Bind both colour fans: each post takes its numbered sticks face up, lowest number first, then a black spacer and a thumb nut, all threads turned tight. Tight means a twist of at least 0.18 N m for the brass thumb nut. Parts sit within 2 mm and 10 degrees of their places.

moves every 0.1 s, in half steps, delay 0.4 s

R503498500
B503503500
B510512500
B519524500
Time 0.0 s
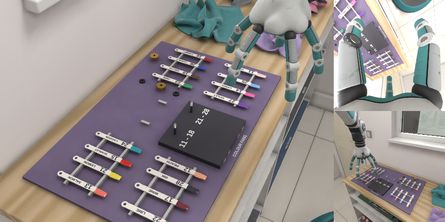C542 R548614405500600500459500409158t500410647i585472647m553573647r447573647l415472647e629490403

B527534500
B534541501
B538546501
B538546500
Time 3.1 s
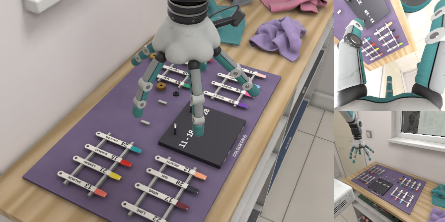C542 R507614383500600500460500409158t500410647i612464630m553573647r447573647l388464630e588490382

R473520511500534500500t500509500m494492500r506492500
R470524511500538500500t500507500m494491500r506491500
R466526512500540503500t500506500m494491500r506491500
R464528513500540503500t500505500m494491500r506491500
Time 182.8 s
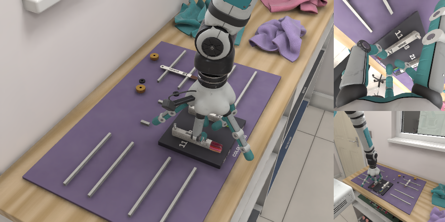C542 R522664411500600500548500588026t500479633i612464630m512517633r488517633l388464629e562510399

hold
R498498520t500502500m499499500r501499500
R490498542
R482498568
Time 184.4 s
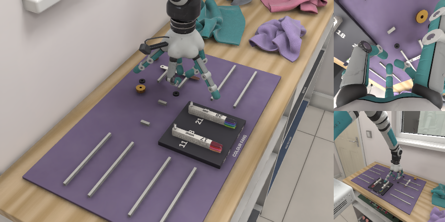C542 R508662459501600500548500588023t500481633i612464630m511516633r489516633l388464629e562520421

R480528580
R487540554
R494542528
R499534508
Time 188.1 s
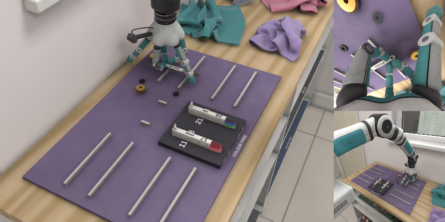C542 R499674490500600499549500587011t500487632i604466637m508511633r492512632l397467638e558548438

R512494393496498501500
R514496392494498502500t500502499i500500499r501497498
R514498392
R514498392497500502500
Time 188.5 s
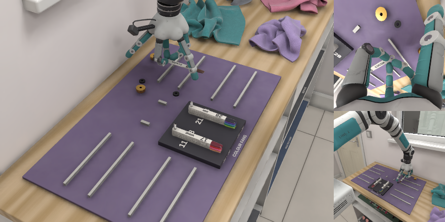C542 R500664476498600497549503587011t500487632i604466637m507511633r492512632l401468640e561534432

R512500393497500502500i495502503m500498499
R513498395494500502500
R513498398
R512500403494500502500
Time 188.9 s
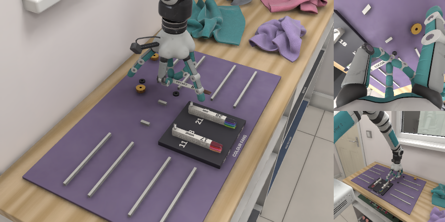C542 R503663453497600495548506588011t500487633i603466637m507511632r492512632l402468640e560524422

R512502422
R509502444496500501500
R507506467
R505508483
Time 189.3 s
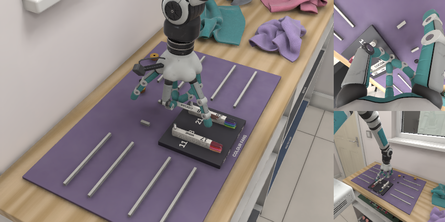C542 R505663431496600492548509587011t500487633i598468640m507511632r492512632l402468640e560517412

R503506495498500501500
hold
hold
hold
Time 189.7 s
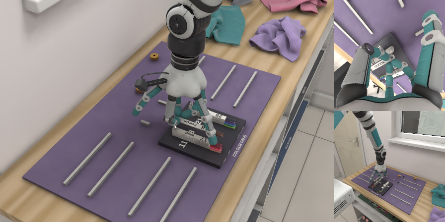C542 R507665420495599490548511587011t500487633i598468640m507511632r492512632l402468640e559515407

R501502502493500503500t500503498m500499500r500497498
R501506504486498508500
R501506504
R502504503495500504500
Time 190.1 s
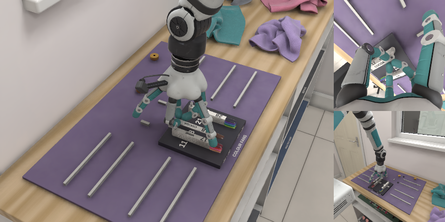C542 R507665419495599490548512587011t500487633i598468640m507511632r492512632l402468640e559515407

R502504499
R503506500
R503508500
R503506500
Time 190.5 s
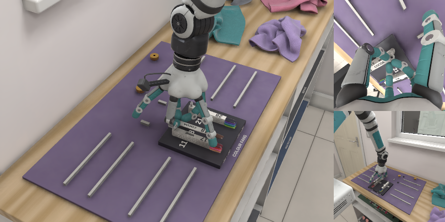C542 R506667420491598483546519587011t500487633i598468640m507511633r492511631l402468640e559517409

hold
R500500500
hold
Rt500504497m501500500
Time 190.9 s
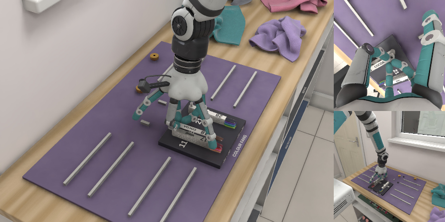C542 R507668420491598483546519586011t500487633i598468640m507511633r492511631l402468640e558518410

R503498500
hold
hold
R503504500
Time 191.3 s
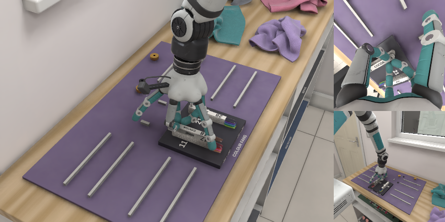C542 R506669420491598483546519586011t500487633i598468640m507511633r492511631l402468640e558518410

R503510500
R501510502
R501508502
hold
hold
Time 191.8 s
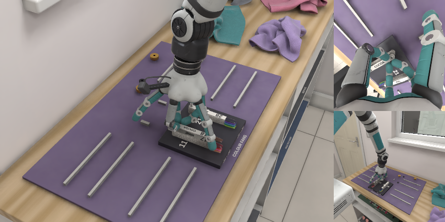C542 R506669419491598483547519586011t500487633i598468640m508511633r492512631l402468640e558519410

hold
Rt500502499r500499499
R503498500t500501500r500499500
Rt500499500m500501500r500501500
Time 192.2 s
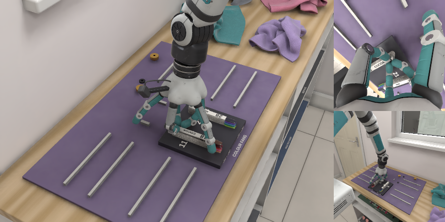C542 R506671420491598483547519586011t500487633i598468640m508511633r492512631l402468640e557520411

Rm501501500r499501500
Rt500498500m501502500
Rt500495500i506498496m503503500r497504501l494498496
Rt500495499i510497493m503504500r497504501l491497493
Ri512496492l489496492
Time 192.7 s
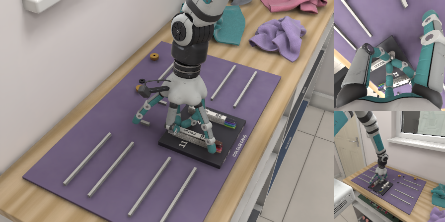C542 R506671420491598483547519586011t500487634i598468640m508511633r492512631l402468640e557520411

Ri508497493l492497494
Ri506498495l495498496
Rl497499497
Rl497499498
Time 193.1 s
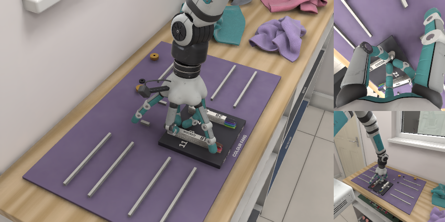C542 R506671420491598483547519586019t500482633i603467637m510514632r489515632l398467637e557520411

hold
hold
R501480502502488499500t500497500m502502500r499502500
R499462506504476499500
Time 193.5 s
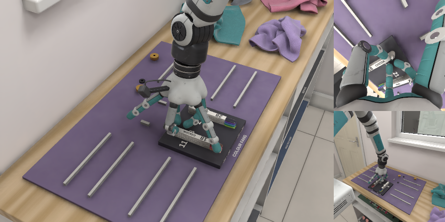C542 R506671420491598483546519586023t500481632i613463629m511516633r488516632l388464630e557520411

R492460525506468498500
R483470547506464498500
R471482572506458498500
R463492588506454498500
R461496598507450499500
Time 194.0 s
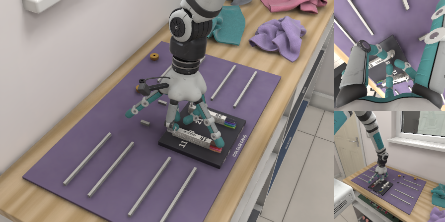C542 R506667420493598484539518590026t500479632i613463629m513517633r488517632l387463629e558518410

R461498598508448501500
R462498597508448501500
R462498597510448503500
R459500596510450503500
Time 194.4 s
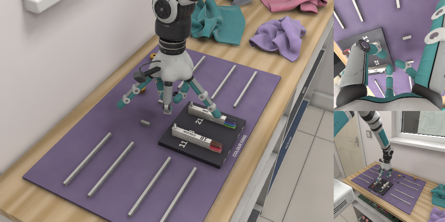C542 R500663434499599487510513599028t500478632i613463629m513518633r487518632l387463629e558521414

R461502595508452504500
R466516586508456504500
R472530574507460505500
R482542548505466503500
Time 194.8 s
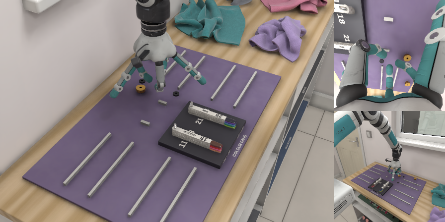C542 R491663455502600492472508596028t500478632i613463629m513518633r487518632l387463629e555531421

R492544525505472503500
R498536507502484503500
R500524500
R502510499501500502500
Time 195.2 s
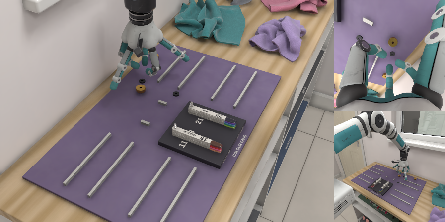C542 R483668475501600498439502579028t500478632i613463629m513518633r487518632l387463629e552549429

hold
R502498499
hold
hold
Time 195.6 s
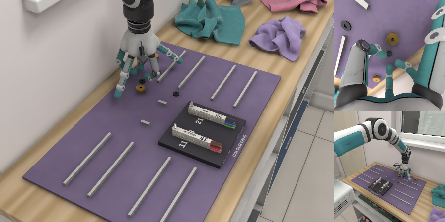C542 R482675477500600500432501573028t500478632i613463629m513518633r487518632l387463629e551553430

hold
hold
R503512498
R503526498
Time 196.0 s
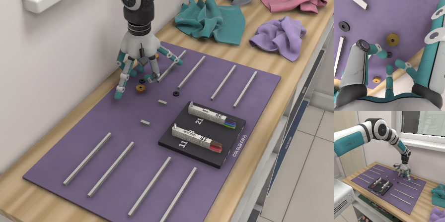C542 R482675476500600500432500573028t500478632i613463629m513518633r487518632l387463629e551553430

R503528498
R503516500
R503506500
hold
Rt500500501
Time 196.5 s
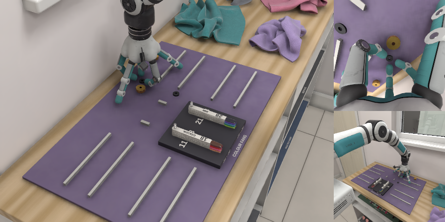C542 R482679476500600500432500573028t500478632i613463629m513518633r487518632l387463629e550555430

hold
Rt500501501m499500501r500499501
Rt500504501m497497501r502496501
hold
Rt500505500m497496500r503496500
Rt500505500m497496500r503496500
Rt500505500m497496500r503496500
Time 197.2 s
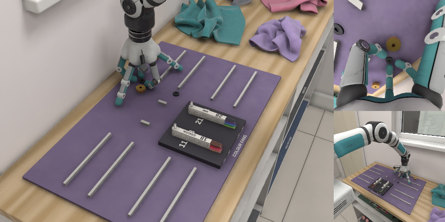C542 R482680476500600500432500573028t500478632i613463629m513518632r487518632l387463629e550557430

Rt500505500m497496500r503496500
Rt500505500m497496500r503496500
Rt500501499m499499499r501499499
Rt500502497i497501502m498498497r502498497l503501503
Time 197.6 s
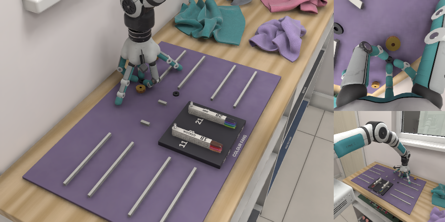C542 R482680476500600500432500573018t500483632i613463629m511514633r489514633l387463629e550557430

Rt500503497i494502505m498497497r502497497l506502505
R504498499t500503498i494502505l506502505
R505488496500498500500i494502505m498498499r502498499l506502505
R505464496500488500500i494502505l506502505
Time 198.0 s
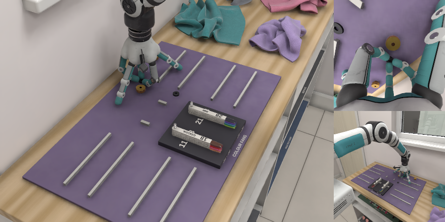C542 R482680476500600500432499573013t500487633i613463629m509512634r491512634l387463629e550556430

R504438492500474500500i494502505m498498498r502498498l506502505
R513426474500464500500t500503498i494502504m498497498r502497498l506502504
R521430450500456500500i494502504l506502504
R531452424500450500500i494502504
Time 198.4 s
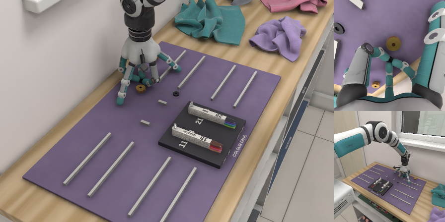C542 R482679476500600500431500573012t500487632i607465634m509512632r491512632l393465634e550556430

R538478406499446498500i493502504l506502503
R541494398499444498500
R541496398499442498500l505502503
R541498398500444500500i497501501l505502503
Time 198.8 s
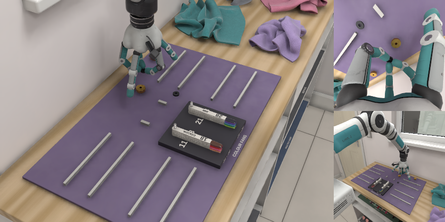C542 R484666471499600501416499554012t500487632i599468640m508512632r491512632l400468640e553541426

R541498398500446500500
R541498401499448498500i497501501l503501501
R539498408499454498500
R531500424499460498500
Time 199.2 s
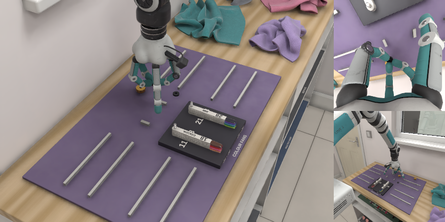C542 R493663450500600500401500515012t500487632i593470643m508512632r491511632l406470643e555527417

R525502444498468501500
R515506468498482501500
R509508485
R505506493499500498500
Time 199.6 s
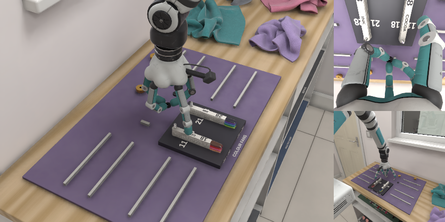C542 R501663429500600501403500477012t500487632i590471645m508512632r491511632l411471645e557518407

hold
hold
hold
hold
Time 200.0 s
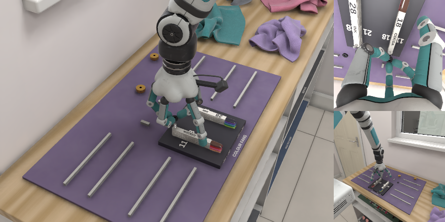C542 R504665421499600500407500463012t500487632i590471645m508512632r491511632l410471645e557516403

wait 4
R503504500
R503510500
R503510500
R501508502
R501508502m499496498l501500500
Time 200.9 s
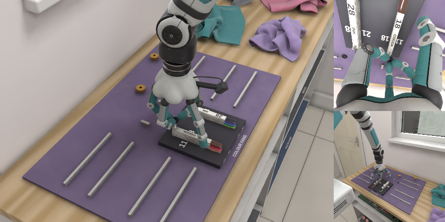C542 R504665420500600500407500463012t500487632i590471645m508512632r491511632l410471645e557516403

R503508500
hold
hold
hold
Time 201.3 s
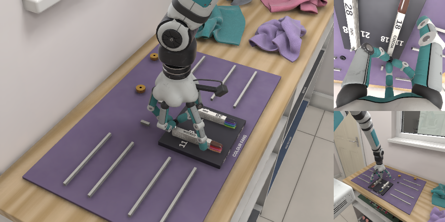C542 R504667420500600500407500463012t500487632i590471645m508512632r491511632l410471645e556518403

R501504502
R501508502
R501510502
R503506500
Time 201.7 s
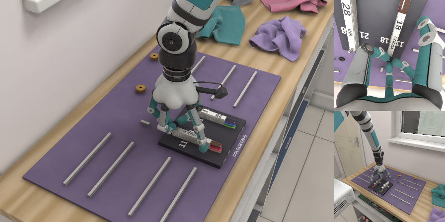C542 R505669420500600500407500463012t500487632i590471645m509511633r491511632l412471645e555519403

R503504500
hold
hold
Rt500502499m499499499r501499499
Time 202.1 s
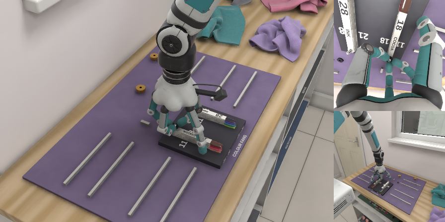C542 R504670420500600500407500463012t500487632i590471645m509511632r491511632l412471645e554520404

Rt500500501m500499500r501500500
Rt500499500m500501500r500501500
Rm501501500r499501500
Rt500498500m501502500
Rt500497500i504499498m502502500r498502500l496499498
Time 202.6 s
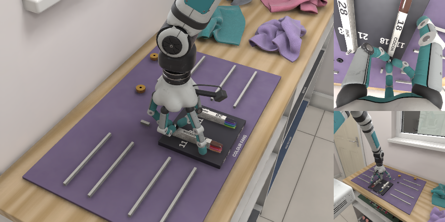C542 R504671420500600500407500463012t500487632i590471645m509511633r491511632l412471645e554520404

Rt500494500i513496492m503505500r497505500l486495492
Rt500494500i516495491m503505500r497505500l486495492
Ri513496491l483494489
Ri510497493l488496491
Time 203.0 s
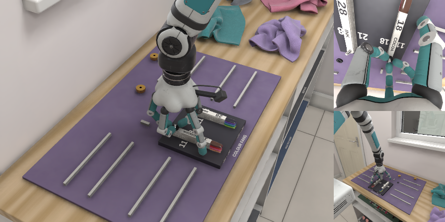C542 R504671420500600500407500463015t500485632i590471645m510512633r491512632l411471645e554520404

Rt500499500i508497493l491497493
Rm500501500
Rl497499498
hold
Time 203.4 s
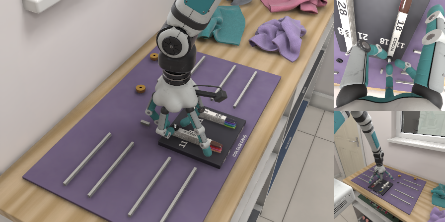C542 R504671420500600500407500463026t500479632i605466636m513517632r488517632l394465635e554520404

Ri501500499
hold
Rl499500499
R501490502500490500500
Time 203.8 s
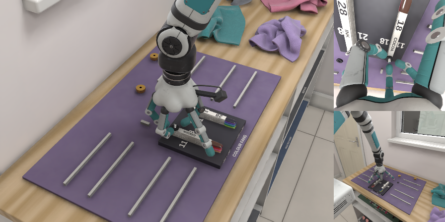C542 R504671420500600500407500463027t500478632i612463630m513518633r487517632l387463629e554520404

R501474502500472500500
R504464512500452500500
R504466530500440500500
R505476555500430500500
R506486577500422500500
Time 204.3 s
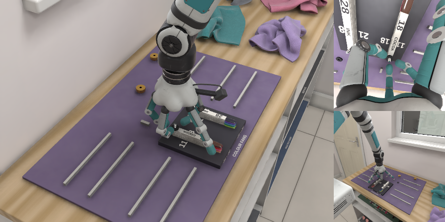C542 R504669420500600500411500455027t500478632i613464629m513518633r487517632l389464631e555519404

R506494590500416500500
R506498595500414500500
R506500595500414500500
R506502595500414500500
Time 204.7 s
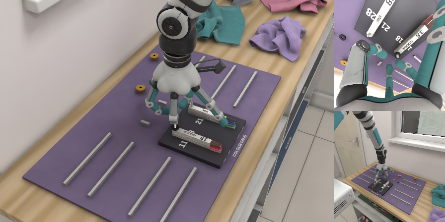C542 R505664428500600500438500422027t500478632i613464629m513518633r487517632l389464631e558517406

R507514586500418500500
R505530570501424502500
R505540547501434502500
R503540526501446502500
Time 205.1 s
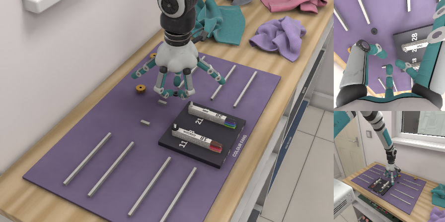C542 R505664448500600499496499400027t500478632i613464629m513518633r487517632l389464631e560520416

R502534509501462502500
R501524502
R500512500
R502504499500500500500
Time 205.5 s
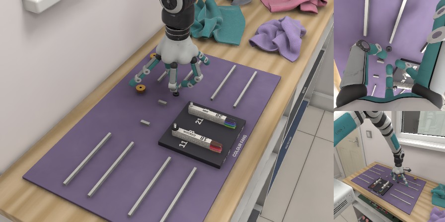C542 R506670462500600499547499412027t500478632i613464629m513518633r487517632l389464631e559528425

hold
hold
hold
hold
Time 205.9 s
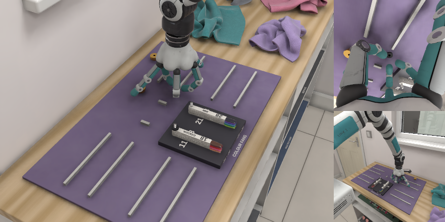C542 R506675462500600499557500418027t500478632i613464629m513518633r487517632l389464631e558532427

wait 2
R503514500
R503528500
R503528500
R501516502
R501506502
hold
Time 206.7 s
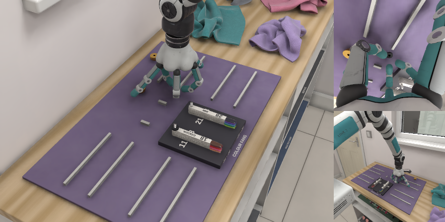C542 R506676462500600499557499418027t500478632i613464629m513518633r487517632l389464631e557533427

Rt500499501
Rr500501501
Rt500501501m499499501r501499501
Rt500504501m497496501r502496501
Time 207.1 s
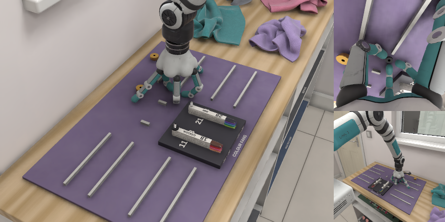C542 R506680462500600499557499418027t500479632i613464629m513518632r487517632l389464631e556536428

hold
Rt500505500m497496500r503496500
Rt500505500m497496500r503496500
Rt500505500m497496500r503496500
Rt500504500m497496500r503496500
Rt500505500m497496500r503496500
